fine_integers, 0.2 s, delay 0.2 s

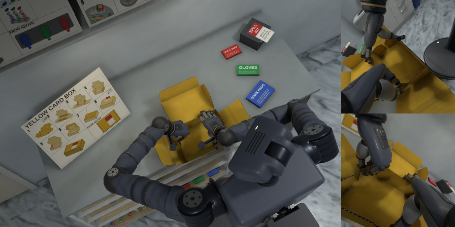R 417 -10 908, 7 5 -100, 100 -5 7, 96, tips 15 -37 105, 21 130 107, 4 134 105, -12 131 104, -31 125 83. L 451 122 898, 3 20 -98, 8 98 20, 0, tips 16 -39 124, 17 -51 125, 6 -45 63, -10 -43 56, -22 -42 51. Base. Camera -132 300 2530, 40 -11 -91, -45 -89 -9
41704,-953,90848,22585,21588,1338,9600,1470,-3711,10479,2089,13007,10697,356,13382,10512,-1227,13058,10409,-3081,12499,8316,45099,12165,89797,1326,31030,3142,0,1626,-3876,12443,1673,-5077,12507,623,-4459,6284,-1029,-4319,5581,-2188,-4160,5091,0,0,0

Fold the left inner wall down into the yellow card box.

41734,-1034,90357,22804,21778,1070,9600,1670,-3511,10679,2120,12966,10758,479,12573,11128,-1205,13132,10390,-3083,12563,8359,44973,12197,89403,1404,31110,3187,20,1706,-6766,11052,2194,-2561,11198,619,-4461,6274,-1068,-4278,5526,-2145,-4156,5090,5,0,-1
